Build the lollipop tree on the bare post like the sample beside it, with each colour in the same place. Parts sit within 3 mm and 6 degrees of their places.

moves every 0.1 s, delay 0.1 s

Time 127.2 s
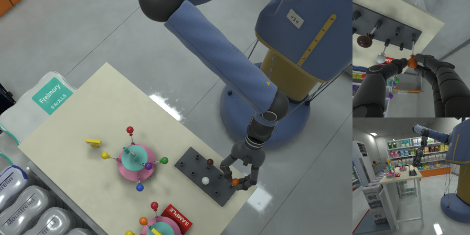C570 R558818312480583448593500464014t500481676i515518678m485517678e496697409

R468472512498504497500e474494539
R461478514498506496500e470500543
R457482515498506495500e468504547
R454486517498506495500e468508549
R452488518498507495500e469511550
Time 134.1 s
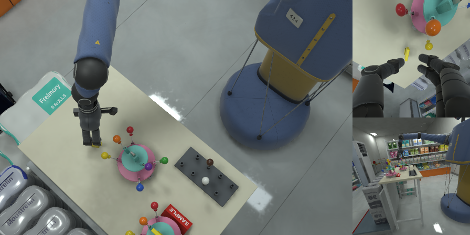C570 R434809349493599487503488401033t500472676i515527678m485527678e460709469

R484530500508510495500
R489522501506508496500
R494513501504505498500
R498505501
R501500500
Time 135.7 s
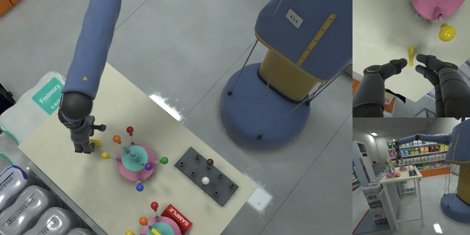C570 R426829348500600500489500401019t500480674i515520676m485521676e462718450

R501513500t500502500i500498500m500499500e499509495
R502509500t500494503i500505502m500504502
R502504500t500496501
Ri500503501
hold
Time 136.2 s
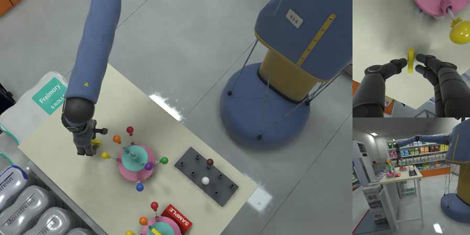C570 R426837348500600500489500401022t500478676i515522678m485522678e461722449

hold
Rt500504500i500496500m500496500
Rt500505500i500495500m500495500
Rt500505500i500495500
Rt500505500i500495500m500495500
Rt500505500i500495500m500495500
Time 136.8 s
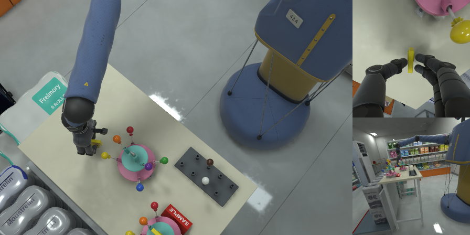C570 R426837348500600500489500401016t500480677i515519678m485519678e461722450

Rt500505500i500495500m500495500
Rt500505500i500494500m500495500
Rt500505498i500496498m500496498
Rt500516492i500488494m500488494
Rt500526486i500480490m500481491
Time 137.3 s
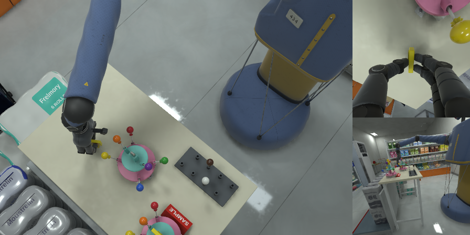C570 R426837348500600500489500401008t500484677i515514679m485515678e461722450

R502497500t500528484i500478489m500479490
R502492500500499500500t500527485m500478490
R503486500500498500500i500478490
R505475499500494500500t500526486
R508464497500489500500
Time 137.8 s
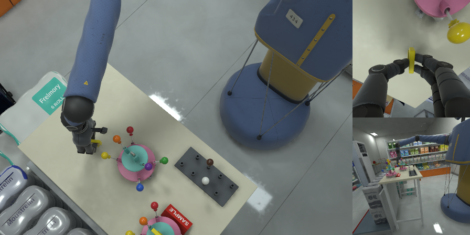C570 R427834348500600500490500400005t500486676i515514678m485514677e461721450

R513455494500482500500e511474494
R518452493501475500500e515468492
R519451493501472500500
R520452492500470500500
R520453491500470500500
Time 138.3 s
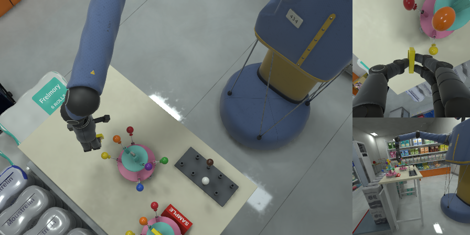C570 R433811345500600500528500404005t500486676i515514678m485514677e467705449

R519454492501470500500e519471489
R520457492501470500500e520472488
R521460491500470500500e519475489
R520466492500470500500e518478489
R520470492501469500500
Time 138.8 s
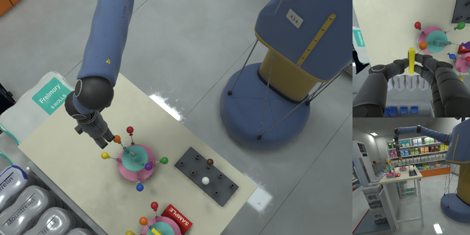C570 R445786340500600499580500440005t500486676i515514678m485514677e479685447

R520476492501469500500
R520481491500470500500
R520486492500470500500
R520490492500470500500e514488491
R520495491500470500500
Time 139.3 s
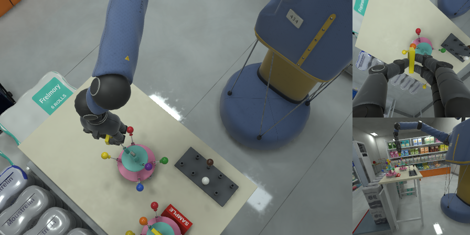C570 R455776336500600500600500494005t500486676i515514678m485514677e487676443

R521498491500470500500
R520503492500470500500
R520505492500470500500
R519507492500471500500e503502492
R519510493500472500500e497508493
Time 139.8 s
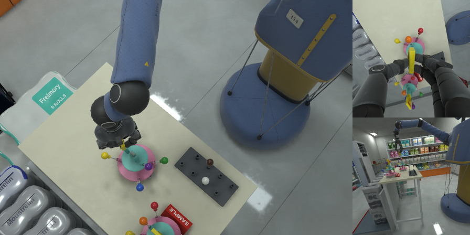C570 R465777331500600500587500550005t500486676i515514678m485514677e492673440

R516515494500477500500
R512517495499482500500
R508516497499489500500
R504511500500496500500e491513496
R503506500500499500500
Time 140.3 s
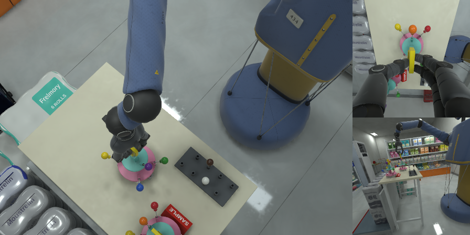C570 R471786329500600500565500576005t500486676i515514678m485514677e490677438

R502501500
hold
hold
hold
hold
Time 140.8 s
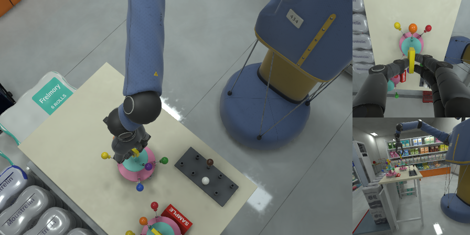C570 R472787329500600500564500577005t500486676i515514678m485514677e489677438

hold
R500502501502500499500
R499505501503500498500
R499508500503501497500
R500509500502501498500
R501510501501500499500
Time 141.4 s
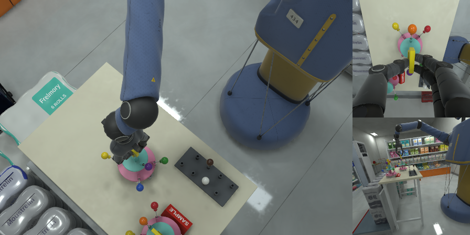C570 R471790329504600504565495576005t500486676i515514678m485514677e489680434

R502509501
R502509500
R502509500
R501508500
R501506500
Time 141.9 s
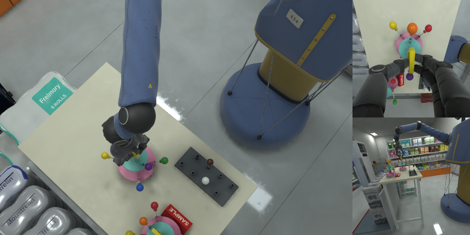C570 R471796329504600504565494576005t500486676i515514678m485514677e487683433

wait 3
Rt500520491i500483493m500483493
Rt500507497i500494498m500494498
Rt500499500i500501500m500501500
Rt500498500i500502500m500502500
Rt500497500i500503500m500503500
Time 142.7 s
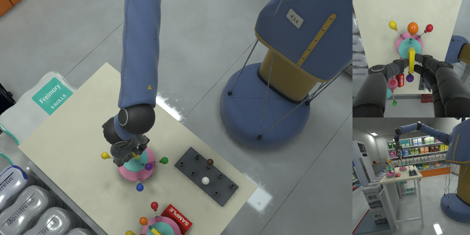C570 R471797329504600504565494576009t500484676i515515678m485516678e487684433

Rt500496500i500504500m500504500
Rt500489500i500511500m500510500
Ri500509500
hold
hold
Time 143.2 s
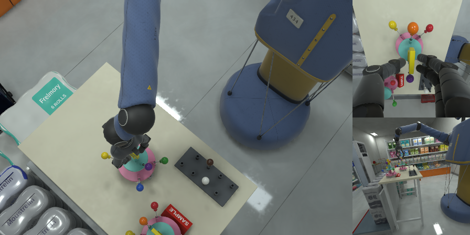C570 R471798329504600504565494576030t500473676i515525678m485526678e487684433

R502498500
R502493500
R502486500
R502475501
R504465504
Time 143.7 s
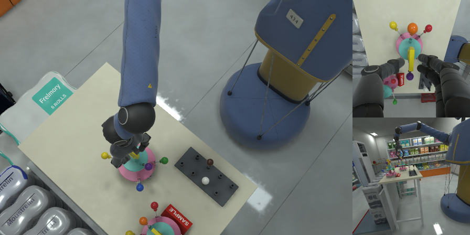C570 R471792329504600504565494576032t500472676i515526678m485527678e488681434

R511460512
R517460520e509477518
R519466525
R519475525
R515485518
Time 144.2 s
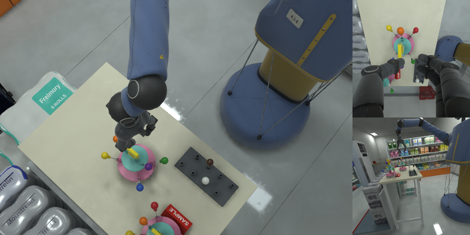C570 R477775339504600504565495576032t500472676i515526678m485527678e491671444

R509491510
R505496504
R503498501
hold
hold
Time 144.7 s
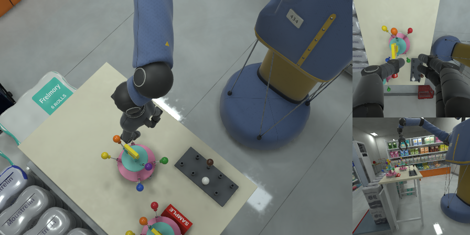C570 R480772343504600504565494576032t500472676i515526678m485527678e491668449

hold
hold
hold
hold
hold
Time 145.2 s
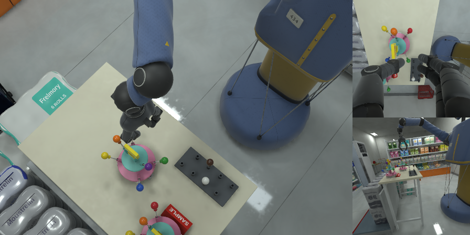C570 R480772343504600504565494576032t500472676i515526678m485527678e491668449

hold
hold
hold
hold
hold
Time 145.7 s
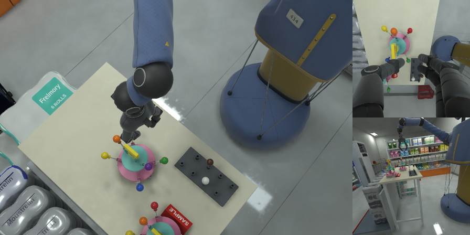C570 R480772343504600504565494576032t500472676i515526678m485527678e491668449

done
